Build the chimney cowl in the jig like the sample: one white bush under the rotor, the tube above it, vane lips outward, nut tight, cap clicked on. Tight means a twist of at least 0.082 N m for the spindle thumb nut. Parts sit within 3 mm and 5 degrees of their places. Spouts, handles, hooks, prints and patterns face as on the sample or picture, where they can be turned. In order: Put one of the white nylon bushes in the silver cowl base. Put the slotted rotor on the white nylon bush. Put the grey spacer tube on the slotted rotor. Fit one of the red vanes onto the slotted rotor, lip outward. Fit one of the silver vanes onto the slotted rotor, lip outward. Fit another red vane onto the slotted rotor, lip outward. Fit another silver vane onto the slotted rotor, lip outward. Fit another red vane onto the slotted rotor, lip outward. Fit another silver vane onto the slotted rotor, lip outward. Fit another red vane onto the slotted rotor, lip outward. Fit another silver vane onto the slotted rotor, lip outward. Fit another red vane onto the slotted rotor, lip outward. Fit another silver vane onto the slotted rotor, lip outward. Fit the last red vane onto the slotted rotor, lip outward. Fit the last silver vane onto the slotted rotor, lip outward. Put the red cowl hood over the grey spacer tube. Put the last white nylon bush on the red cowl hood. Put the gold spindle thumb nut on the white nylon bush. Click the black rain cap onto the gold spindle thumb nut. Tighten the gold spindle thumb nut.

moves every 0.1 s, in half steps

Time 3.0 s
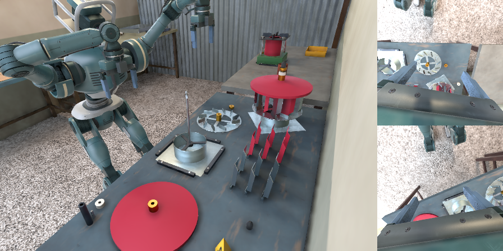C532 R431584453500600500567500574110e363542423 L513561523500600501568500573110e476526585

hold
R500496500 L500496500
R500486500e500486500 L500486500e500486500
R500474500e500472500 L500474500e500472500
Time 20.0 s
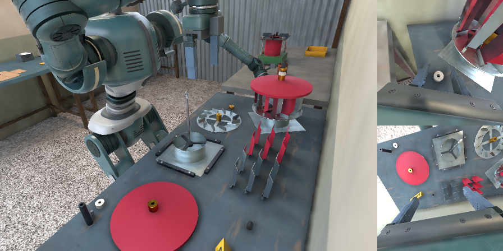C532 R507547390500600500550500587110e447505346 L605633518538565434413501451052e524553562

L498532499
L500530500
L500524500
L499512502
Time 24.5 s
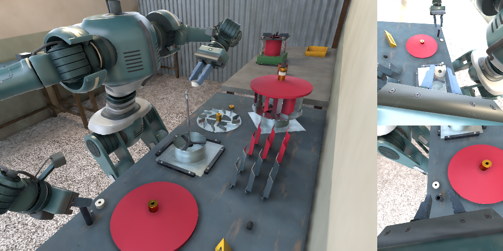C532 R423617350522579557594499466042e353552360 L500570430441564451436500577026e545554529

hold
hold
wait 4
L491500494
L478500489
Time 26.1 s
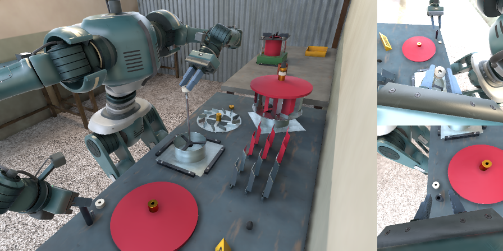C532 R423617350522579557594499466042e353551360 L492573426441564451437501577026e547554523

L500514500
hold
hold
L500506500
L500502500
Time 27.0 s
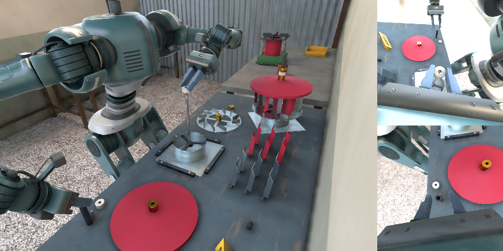C532 R423617350522579557594499466042e353552360 L492573426441564452437500577026e547554522

L500506500
L499508502
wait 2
L500500500
hold
L500502500
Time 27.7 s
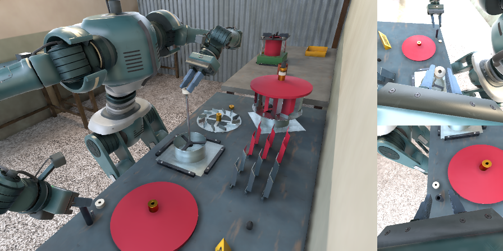C532 R423617350522579557594499466042e353552360 L492575426441564452437500577026e547555523

L500512500
L500528500
L500550500
L500570500
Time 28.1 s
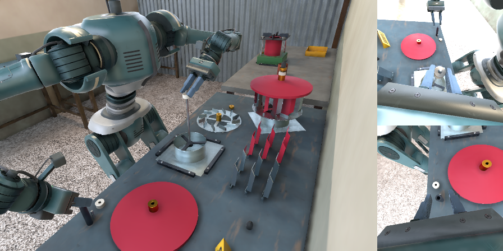C532 R423617350522579557594499466042e353551360 L492581426441564451437500577026e546558523

L500580500
L500584500
L500584500
L500584500e490528505
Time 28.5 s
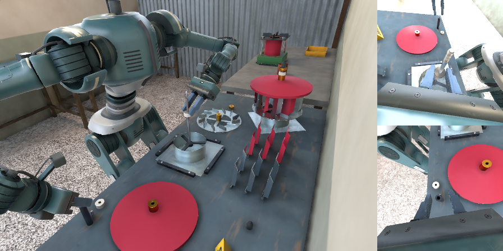C532 R423617350522579557594499466042e353551360 L492599426441564451437500577026e543567525

L500582500
L502582501
L502574501
L500566500
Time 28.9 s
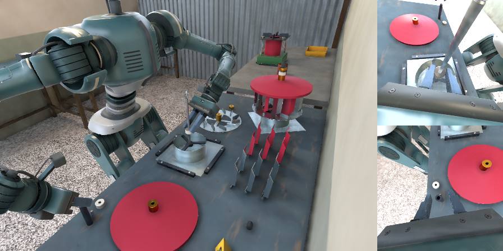C532 R423617350522579557594499466042e352552360 L492616426440564451437500578026e540573525

L500550500
L500534500
L500524500
L501518498501500498520
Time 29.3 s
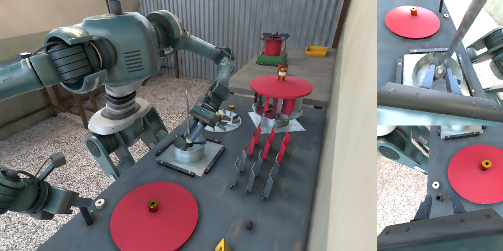C532 R423617350522579557594499466042e352552360 L492625425441564451437500577026e538577525

L503510499
L500504500500500500500
hold
hold
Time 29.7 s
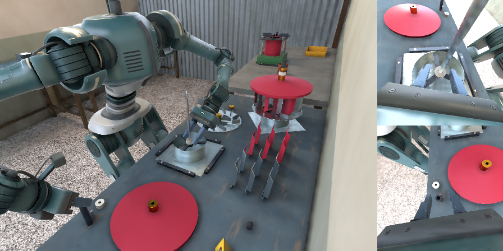C532 R423617350522579557594499466042e352552360 L492627425441564452437500578046e538578525

hold
L508492507
L518482515
L530470527
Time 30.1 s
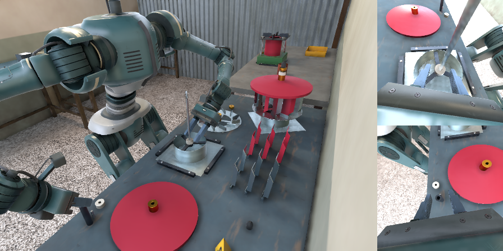C532 R423617350522579557594499466042e352552360 L494624428441564452437500578046e538576527

L542464542500498500503
L548474564500492500500
L551488584503486499500
L554498598503482499500
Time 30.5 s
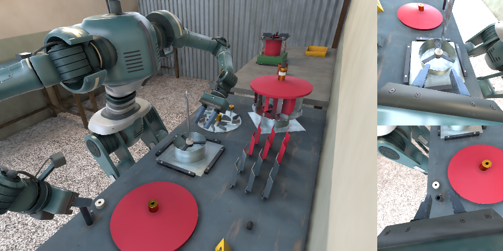C532 R423617350522579557594499466042e353552360 L505619443445566448431500572049e535568543

L552504602503482499500
L554508605503480499500
L555508607501480498500
L555506605501480498500
